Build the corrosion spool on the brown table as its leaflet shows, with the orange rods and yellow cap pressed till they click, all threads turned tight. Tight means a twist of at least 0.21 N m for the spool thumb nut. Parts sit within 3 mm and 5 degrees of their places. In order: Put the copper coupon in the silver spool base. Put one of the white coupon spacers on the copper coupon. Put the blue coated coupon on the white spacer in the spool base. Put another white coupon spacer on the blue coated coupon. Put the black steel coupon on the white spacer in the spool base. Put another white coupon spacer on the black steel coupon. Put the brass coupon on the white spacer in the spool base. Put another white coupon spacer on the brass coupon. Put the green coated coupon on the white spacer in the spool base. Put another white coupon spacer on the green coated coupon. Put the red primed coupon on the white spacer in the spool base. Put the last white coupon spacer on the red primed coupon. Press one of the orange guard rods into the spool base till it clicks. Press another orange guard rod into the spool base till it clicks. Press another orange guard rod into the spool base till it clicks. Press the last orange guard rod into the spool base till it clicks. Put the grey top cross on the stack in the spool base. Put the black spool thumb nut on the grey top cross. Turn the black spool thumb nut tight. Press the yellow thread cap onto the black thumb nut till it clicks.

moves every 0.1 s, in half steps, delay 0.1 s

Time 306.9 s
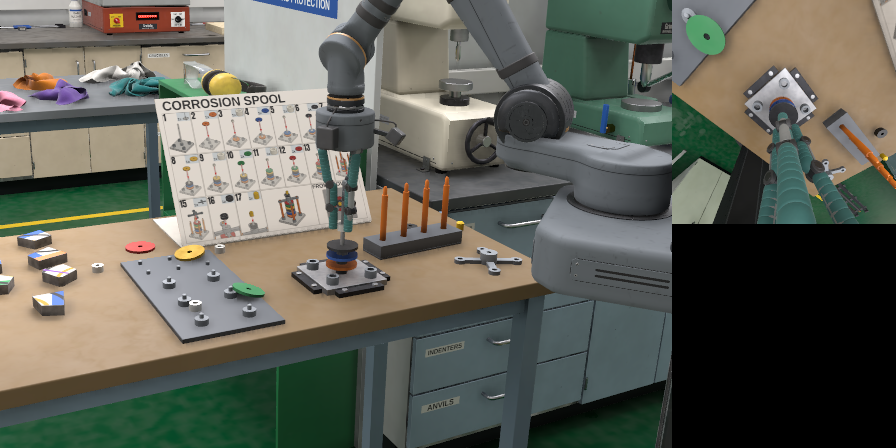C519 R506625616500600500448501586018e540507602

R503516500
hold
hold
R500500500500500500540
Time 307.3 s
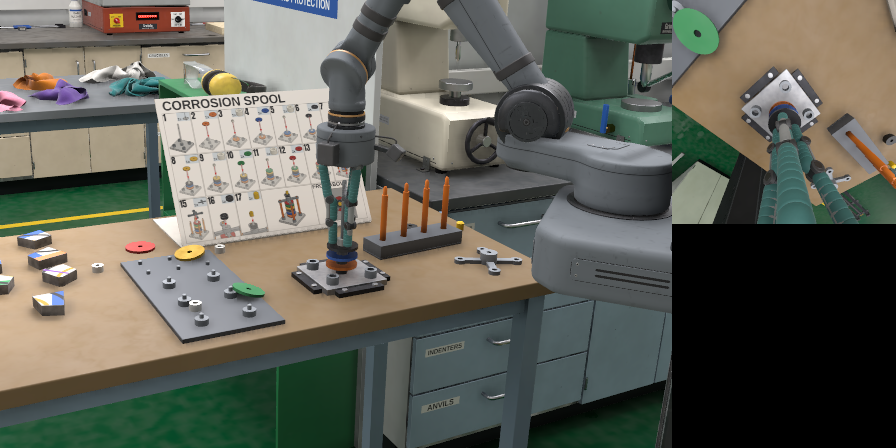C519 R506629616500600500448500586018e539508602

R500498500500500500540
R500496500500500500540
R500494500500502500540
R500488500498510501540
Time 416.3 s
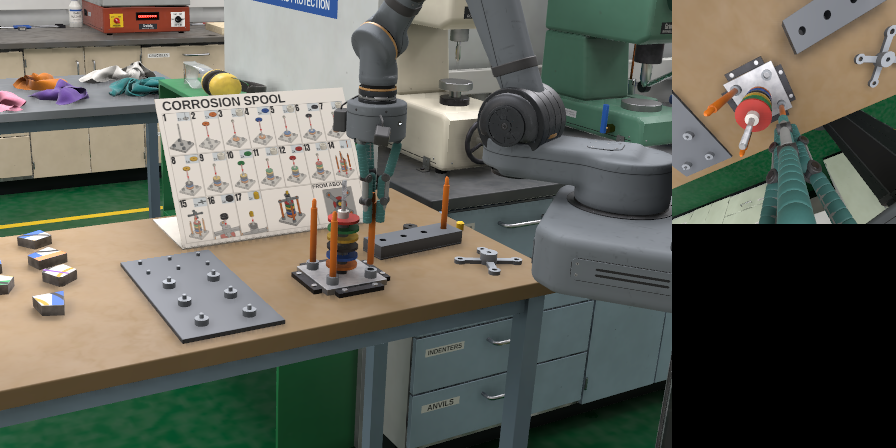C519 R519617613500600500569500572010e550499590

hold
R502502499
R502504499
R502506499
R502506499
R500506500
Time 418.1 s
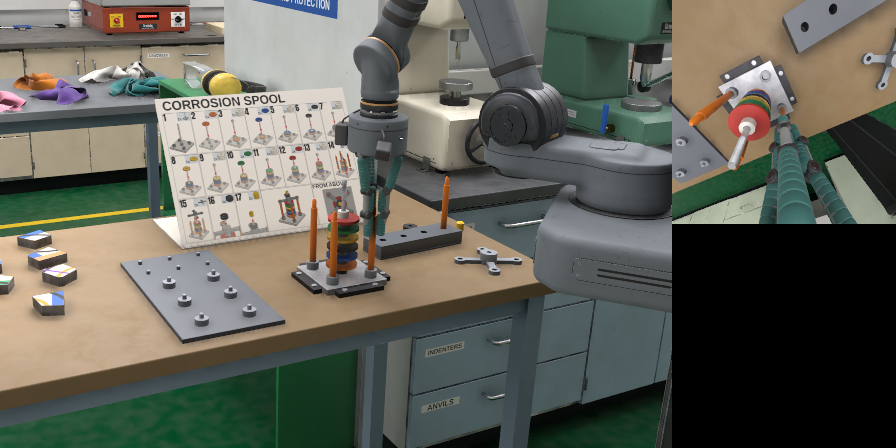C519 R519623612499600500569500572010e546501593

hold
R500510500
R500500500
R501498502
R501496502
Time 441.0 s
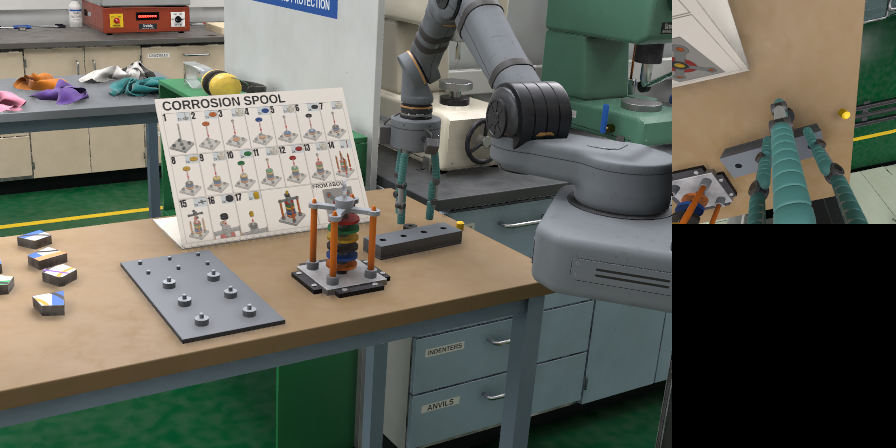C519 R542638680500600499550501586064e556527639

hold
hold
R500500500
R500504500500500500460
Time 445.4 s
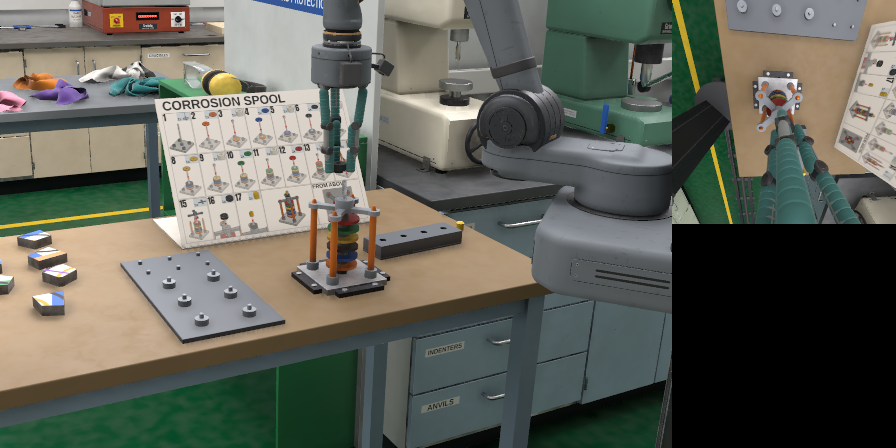C519 R503596616500600500403500525027e548499587

R497502495500496500500
hold
R500500500
hold
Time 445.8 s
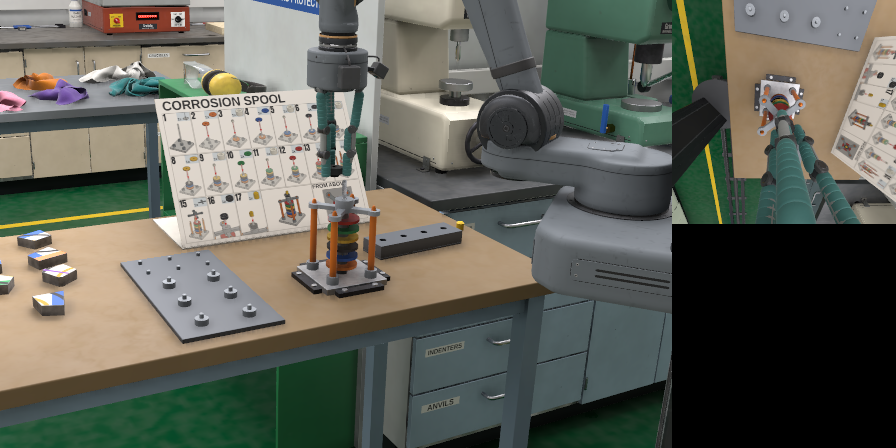C519 R502596615500600500402500521027e547499587

hold
hold
hold
R511502505
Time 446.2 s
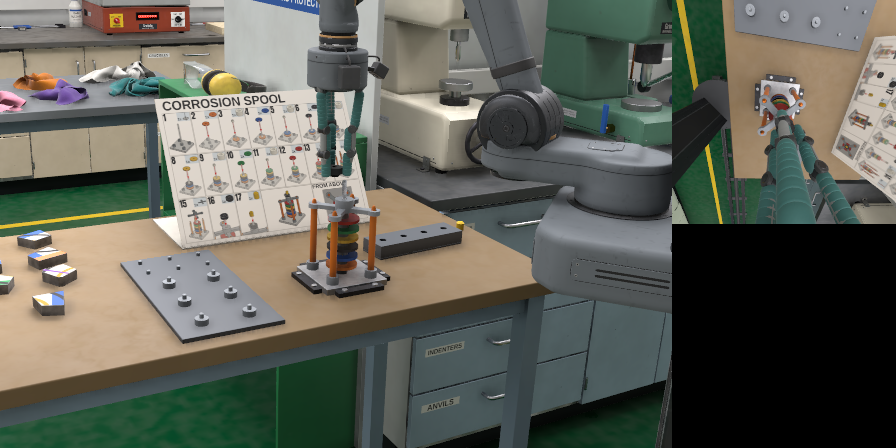C519 R502596615500600500402500521027e547499586

R519502509
R521502509
R517504507
R510506503e499498496
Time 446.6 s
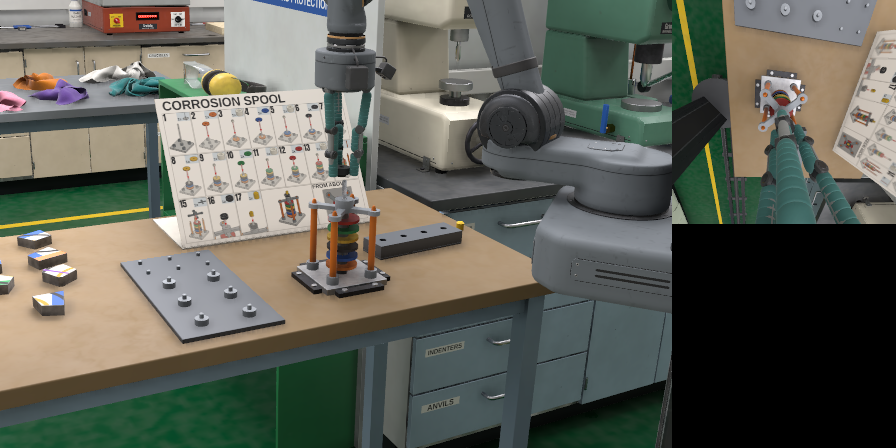C519 R505597616500600500402500521027e550498587

R504506502
R501506502
R501506502
R500506500
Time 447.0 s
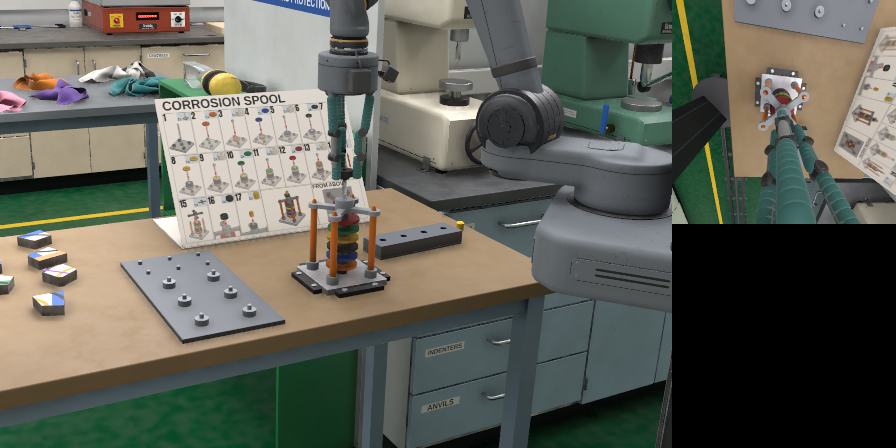C519 R506598616500600500402500521027e549498587

R502508499
R502512499
R500516500
R499524498
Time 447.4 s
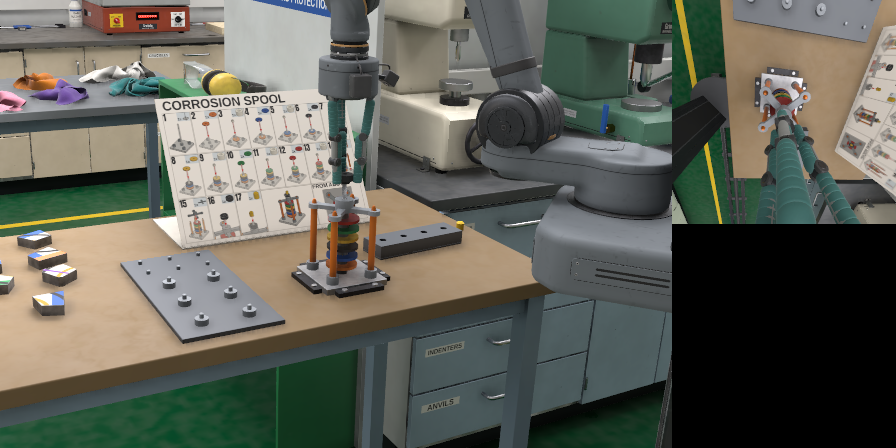C519 R506600616500600500402500521027e549498587

R500530500
R500528500
R500520500
hold
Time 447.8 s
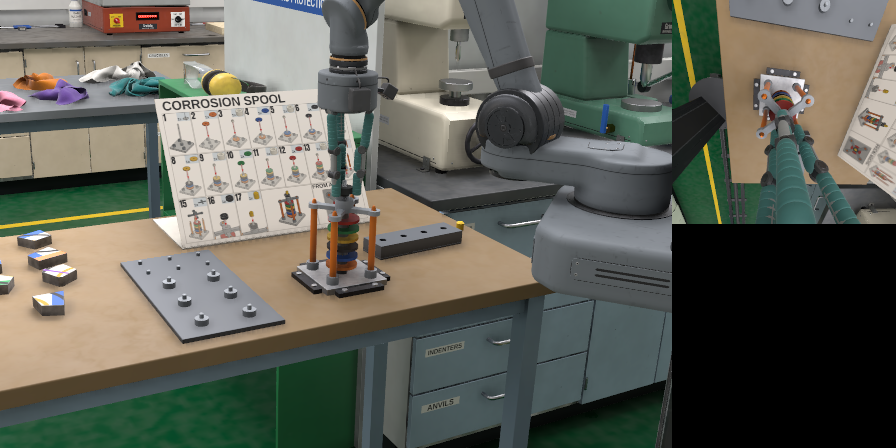C519 R506606616500600500402500521027e546499588

hold
R499506498500516500500
R499506498500536500500
R499506498500568500500
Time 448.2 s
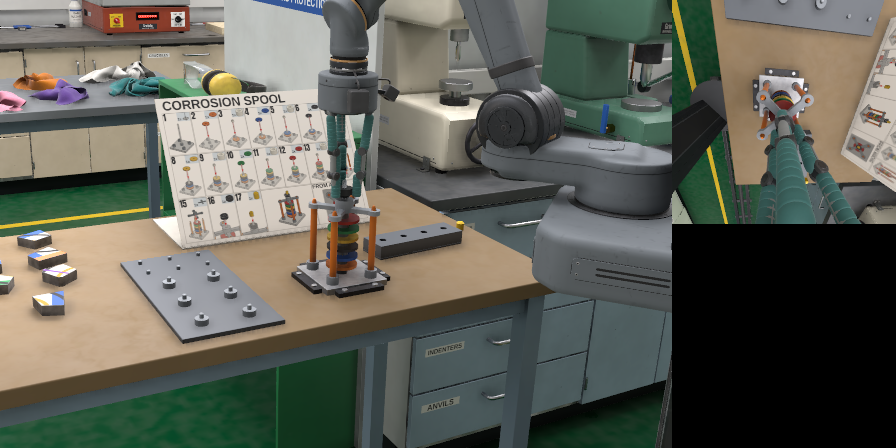C519 R506606616500600500405500533027e546500588

R500506500500596500500
R500506500499610498500
R500506500499612498500
R500506500500612497500
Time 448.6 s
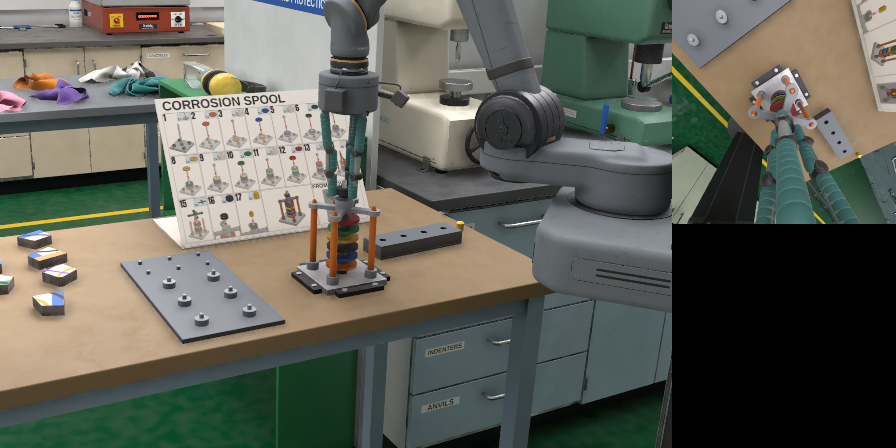C519 R506606616500600500445500583027e545500587

R500506500500612497500
R500506500499614498500
R500506500499614498500
R500506500500612497500
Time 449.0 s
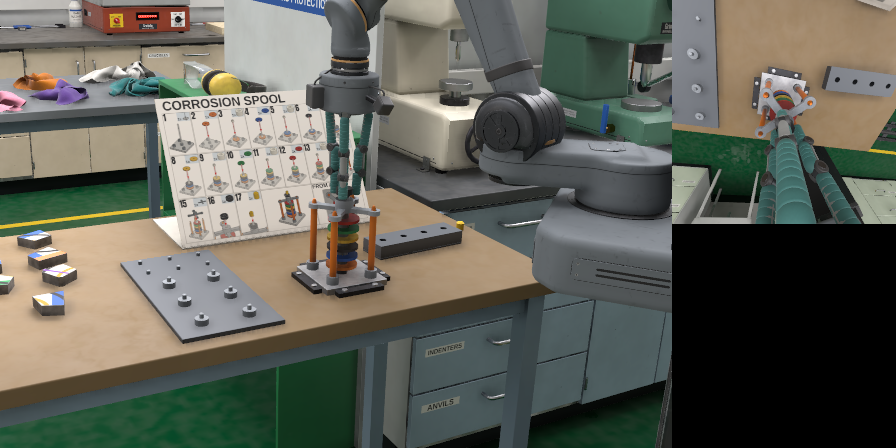C519 R506606616499600500524500597027e544500585

R500506500499612498500
R500506500498614497500
R500506500498614497500
R500506500499612498500
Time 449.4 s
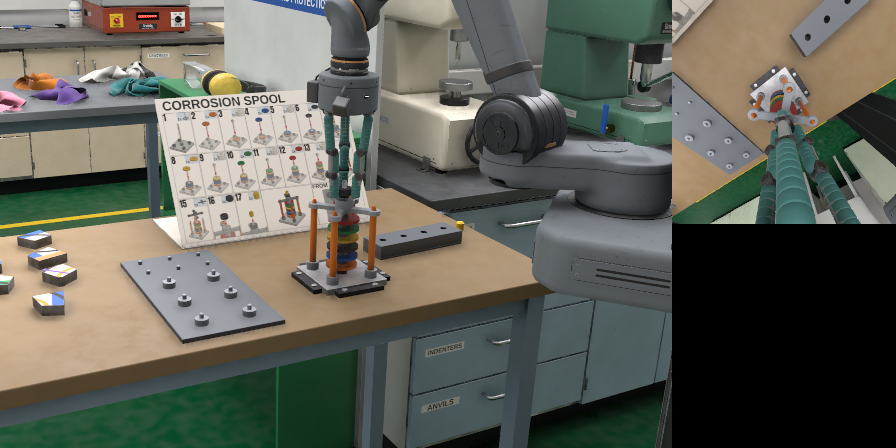C519 R506606616499600500592500539027e543501582

R500506500499612498500
R500506500499614498500
R500506500499614498500
R500506500498612497500
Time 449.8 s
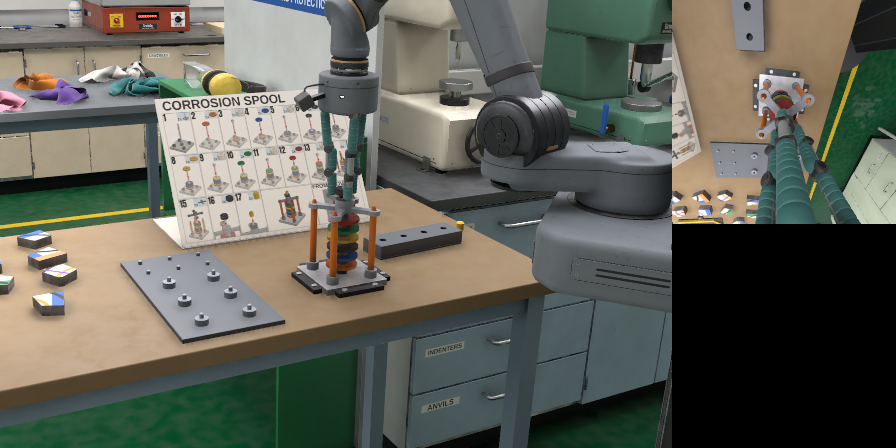C519 R506606616499600501595501468027e543502581

R500506500496612498500e494514495
R500506500497612500500
R500506500500614500500
R500506500499614498500
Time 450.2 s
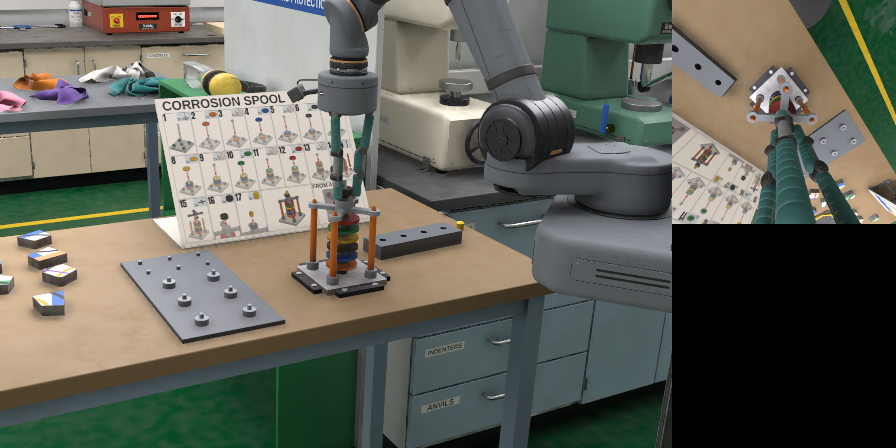C519 R506606616500600500541500409027e542504579

R500506500499612498500
R500506500499612498500
R500506500499608498500
R500506500499588498500
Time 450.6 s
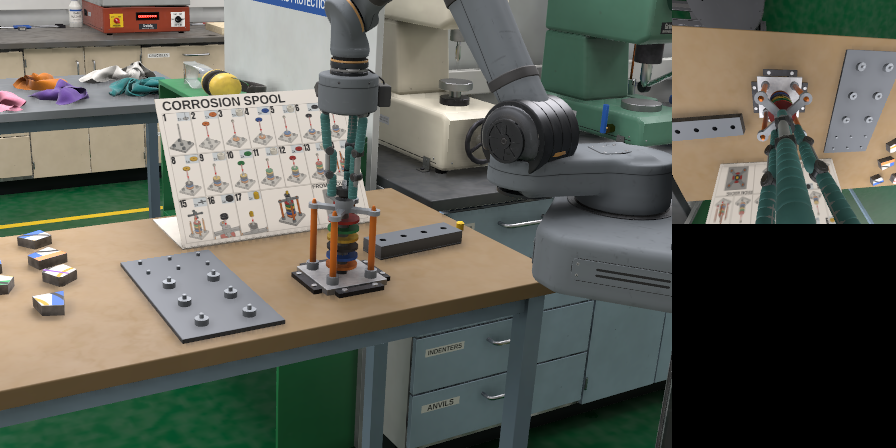C519 R506606617499600500452500412027e542506578

R500506500499560498500
R500504500499530498500
R500504500499510498500
hold
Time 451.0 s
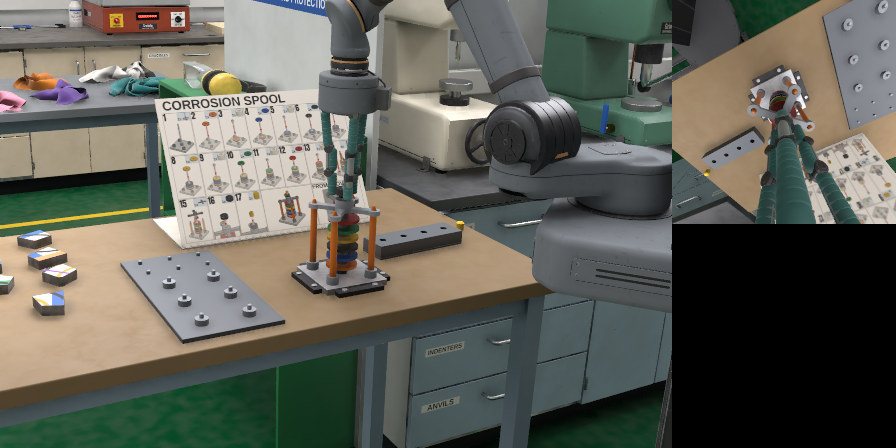C519 R506606617499600501430500429027e542506577

hold
R500504500499486498513
R500504500499466498500
R500504500499432498500
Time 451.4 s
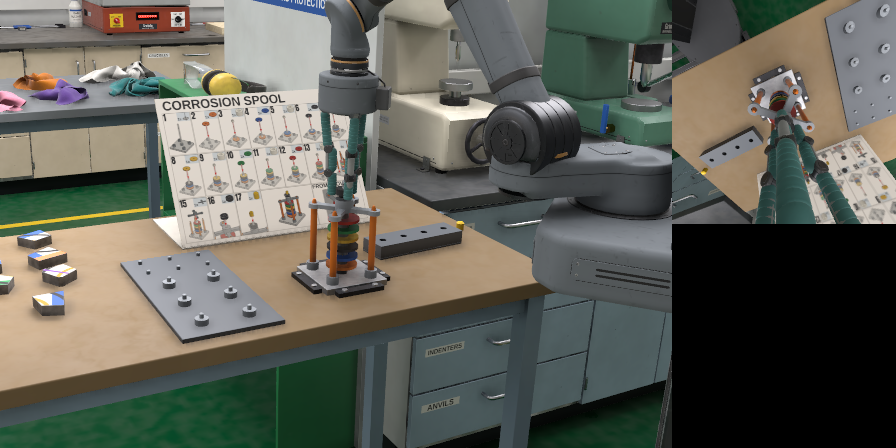C519 R506607617500600500438500421032e542506578

R499502498500404500500
R500500500498392501500
R500498500498390501500
R501500502500390503500
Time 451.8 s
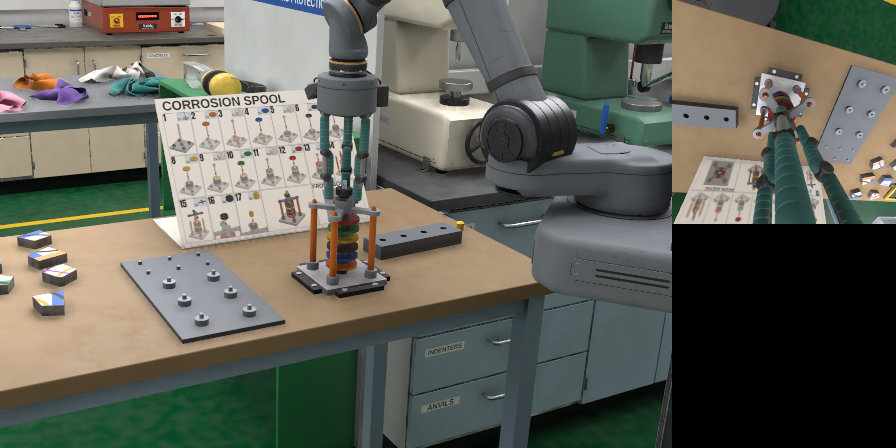C519 R506607616500600500499500400040e541505579

R500500500500390503500
R500498500501390502500
R500500500500390500500
R502500499500390500500
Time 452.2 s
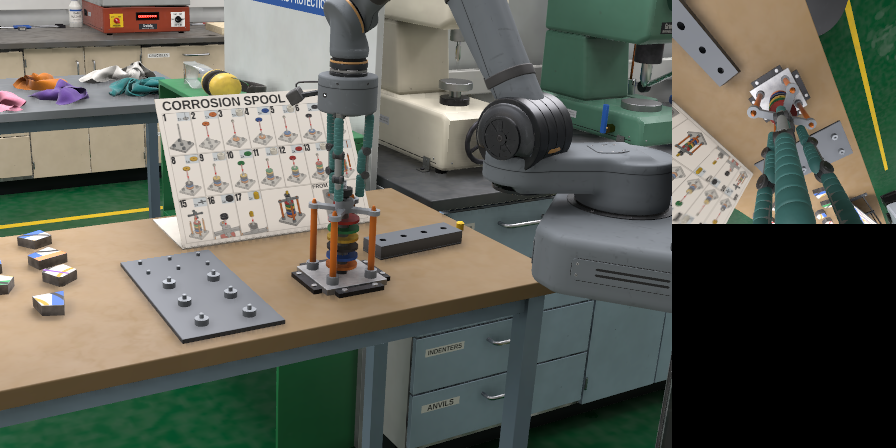C519 R506607616500600500579500439040e542503580

R500500500498390501500
R500500500498390501500
R501500502498390501500
R500500500498390501500
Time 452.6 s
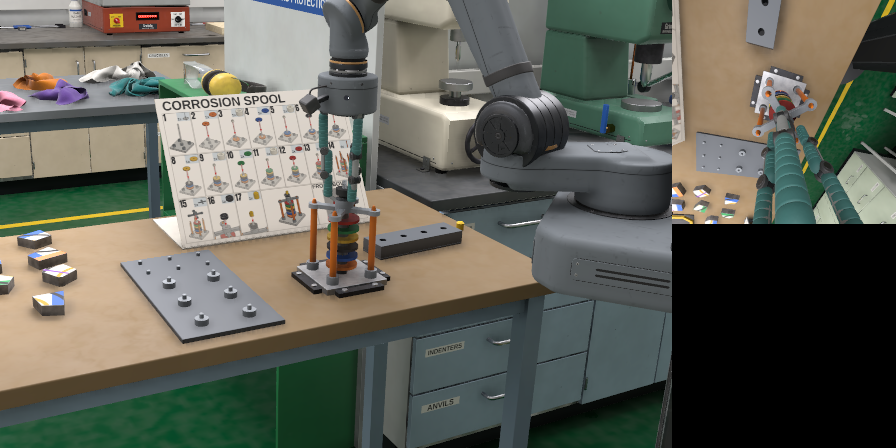C519 R506607616500600500600500506040e542502582

R500500500500390503500
R500500500501390502500
R501500502500390500500e501498504
R500498500500390500500
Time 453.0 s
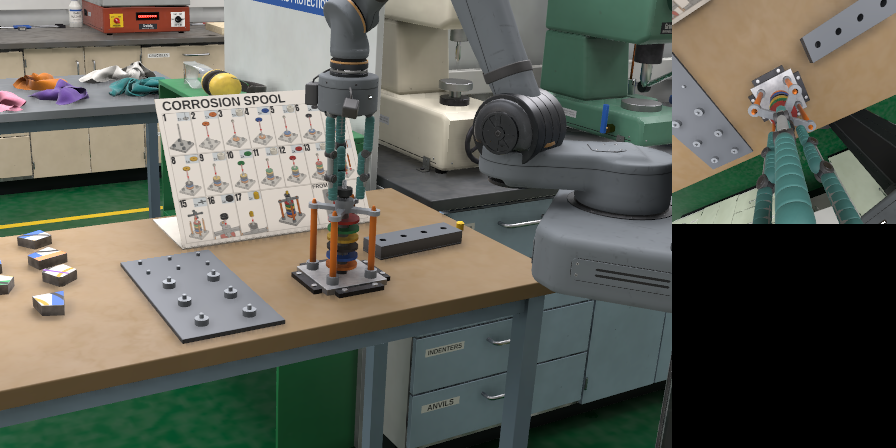C519 R506607616500600501563500577040e543501583

R500500500498390501500
R500500500498390501500
R501500502498390501500
R500500500500390500500
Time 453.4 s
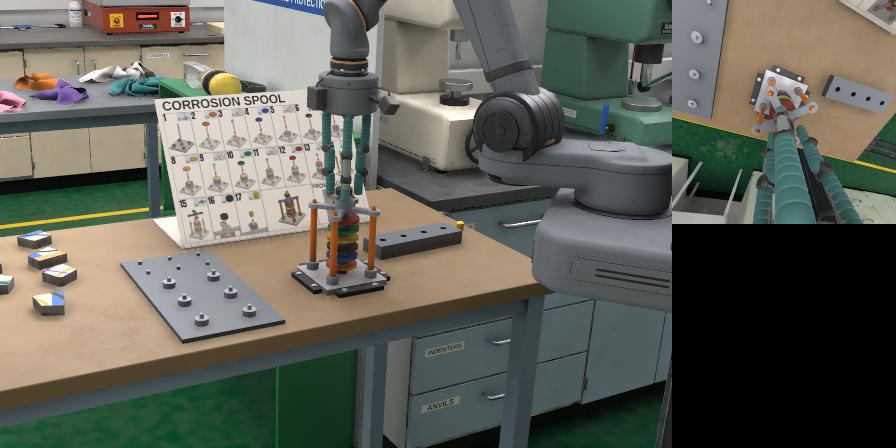C519 R506606617500600500477500597040e544500585

R500500500500390500500
R500500500500390500500
R500500500498390501500
R500500500498390501500
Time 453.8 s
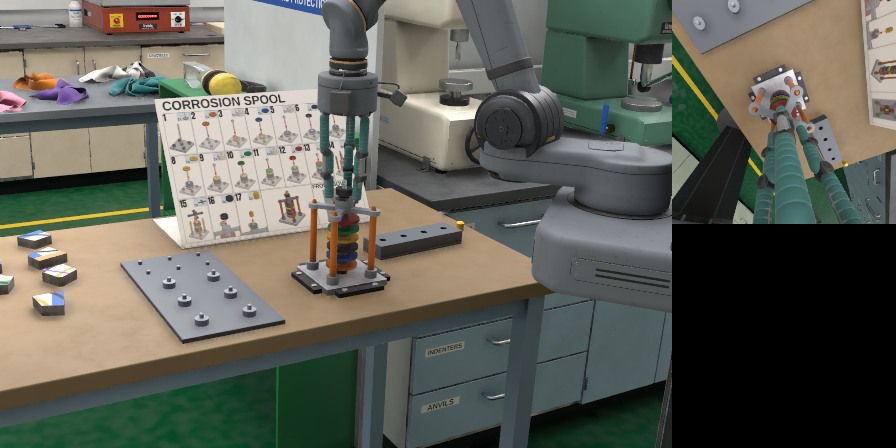C519 R506606617500600500413500549040e546500588

R500500500498394501500
R500500500498416501500
R500498500500442500500
R500498500500470500500
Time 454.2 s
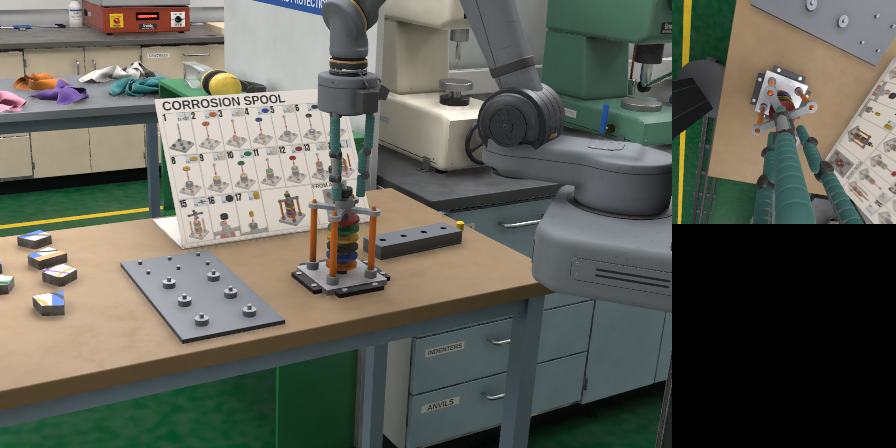C519 R506606617500600500400500493040e547500590

hold
hold
R500502500500516500481
R500502500500536500500
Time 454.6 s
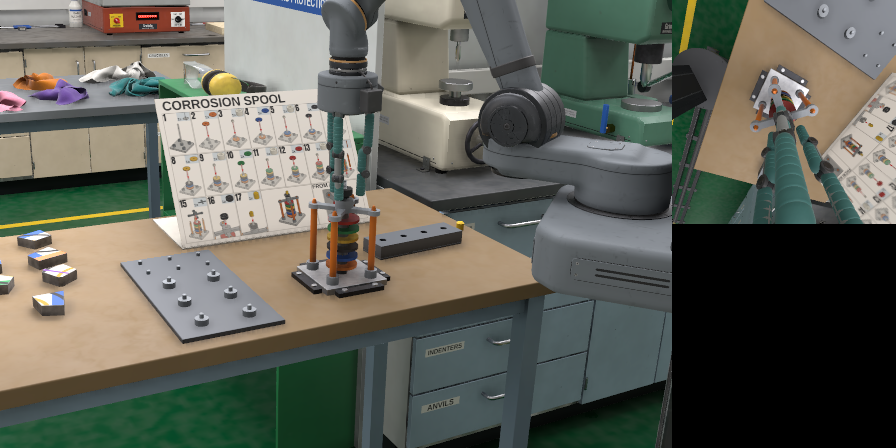C519 R506606617500600500401500485040e547499590

R500500500500568500500e495502486
R500500500500596500500
R500500500502608499500
R500500500502608499500
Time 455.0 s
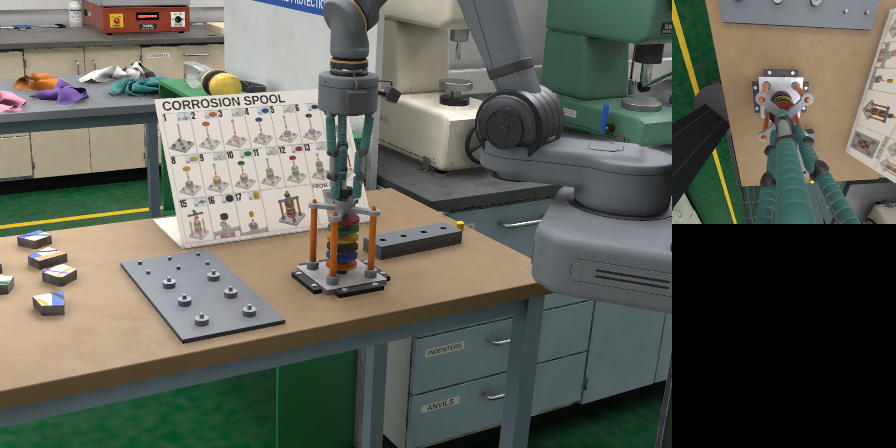C519 R506606616500600500413500549027e546500588

R498500501502608499492
R500500503500610497500
R500500503499610498500
R501500502502610499500
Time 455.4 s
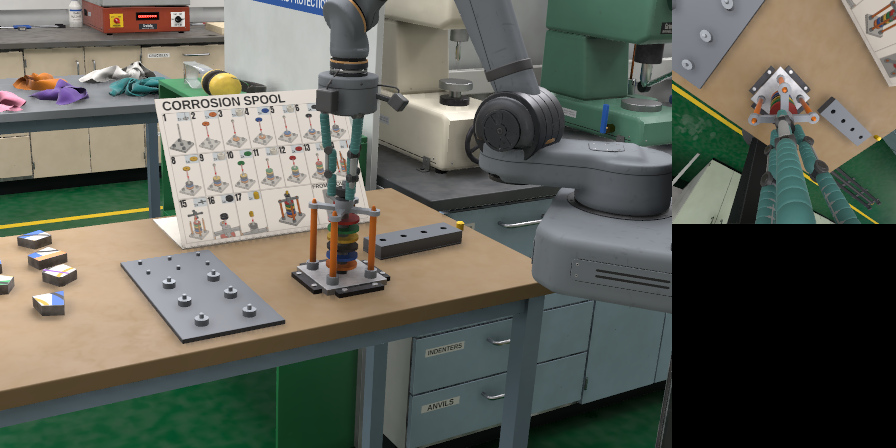C519 R506607616500600500466500594027e545500586

R501500502500610497500
R501500502499610498500
R501500502500610497500
R501500502500610497500
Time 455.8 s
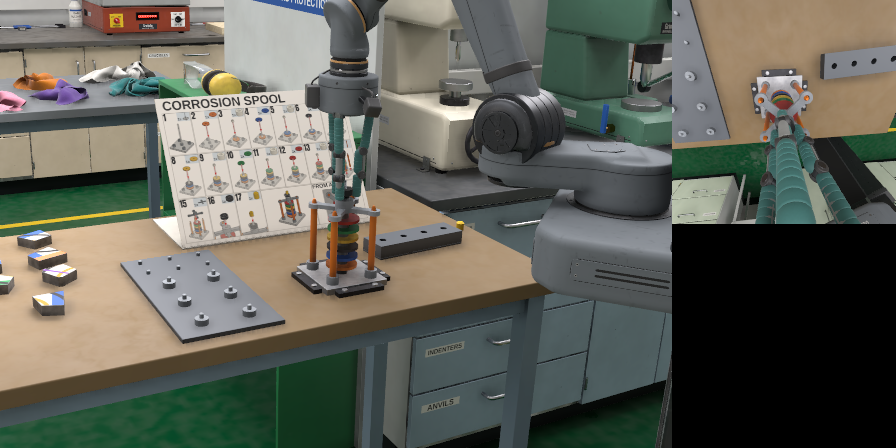C519 R506607616500600500545500589027e544501584

R501500502499610498500
R501500502499610498500
R501500502499610498500
R501500502499610498500
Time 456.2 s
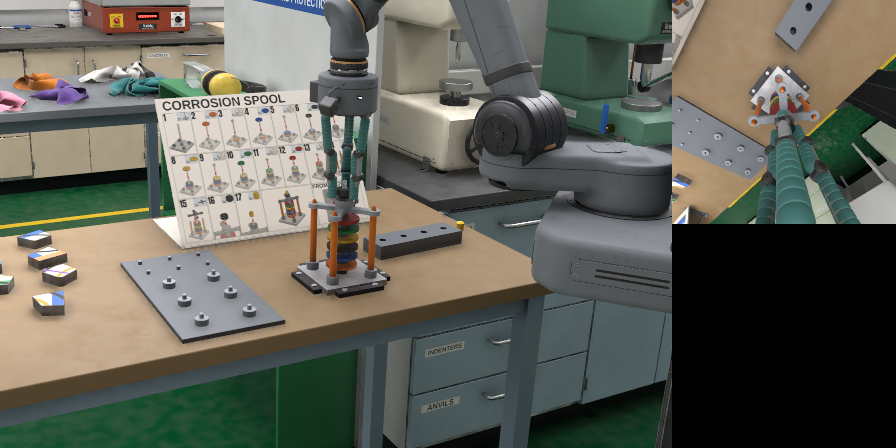C519 R506607616499600500598501518027e543502582

R501500502499608498500
R503500500499610498500
R503500500499610498500
R502500499498610497500
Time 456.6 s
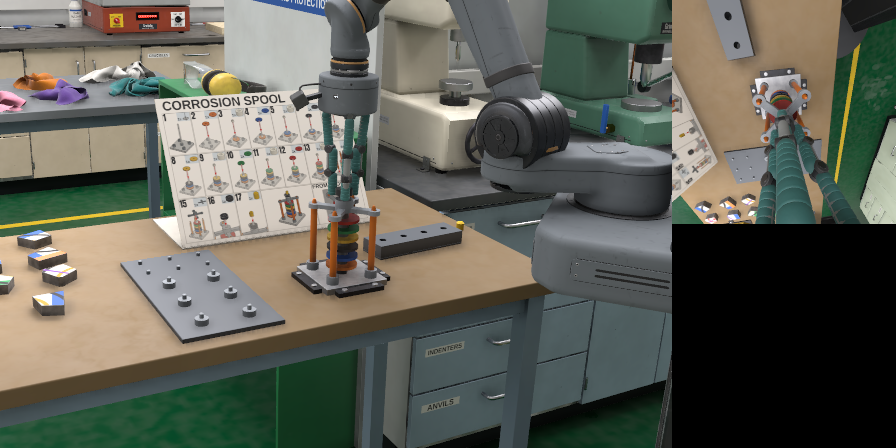C519 R506607617499600500586501449027e543503581

R502500499498610497500
R500500500499610498500
R500500500499608498500
R500500500499610498500
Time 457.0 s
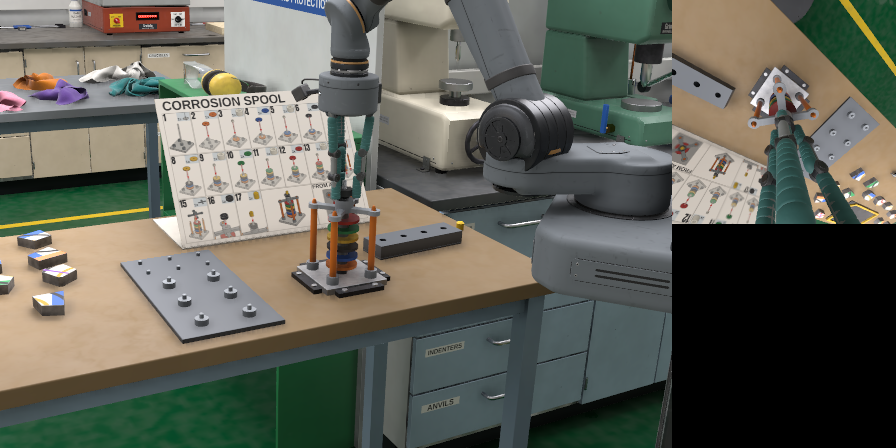C519 R506607617499600500522500402027e542504579

R500500500499610498500
R500500500498606497500
R499500498498584497500
R499500498499558498500
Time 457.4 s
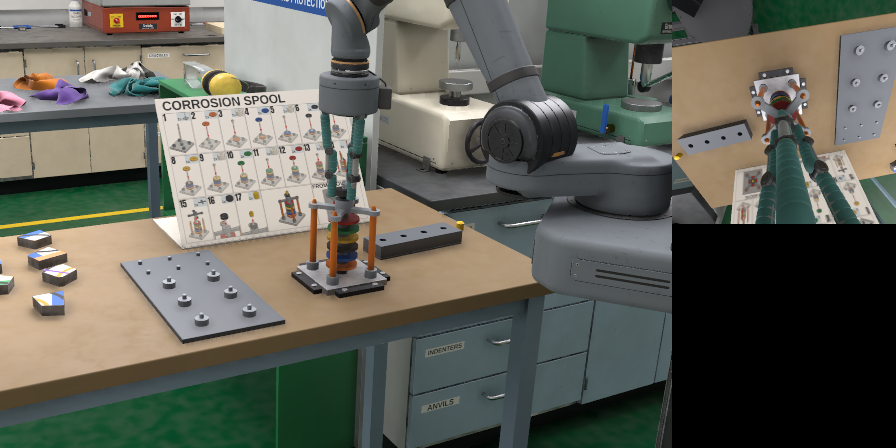C519 R507607617499600500447500415027e542505578

R499500498499530498500
hold
hold
R499500498499484498513
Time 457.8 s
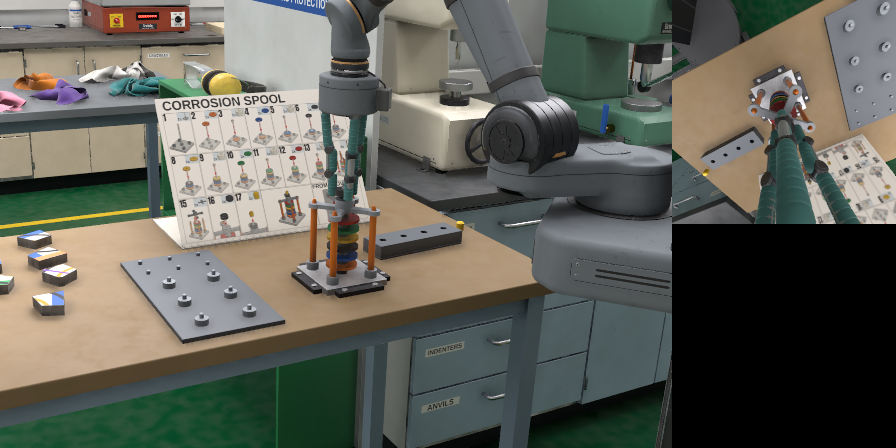C519 R507607617499600500431500427027e542506578

R499500498499464498500
R500500500500432500500e498502501
R501500502500404500500
R501500502500390500500
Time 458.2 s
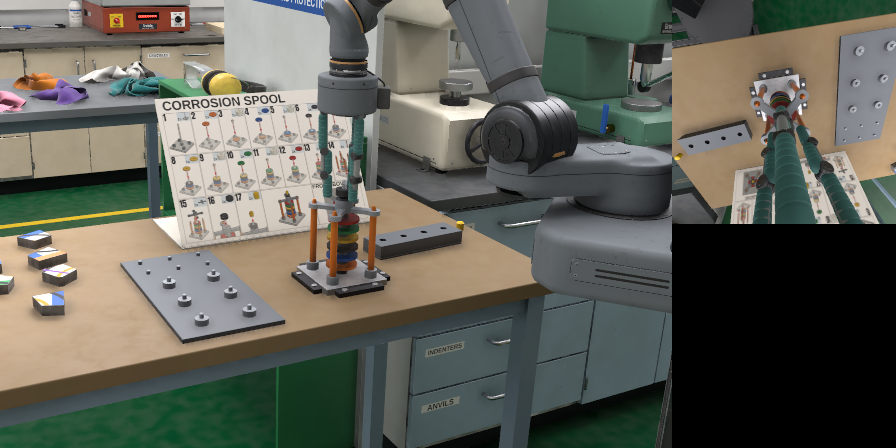C519 R506607616500600500472500404040e542505578

R500500500498388501500
R500500500498388501500
R500500500500388503500
R500500500501388502500
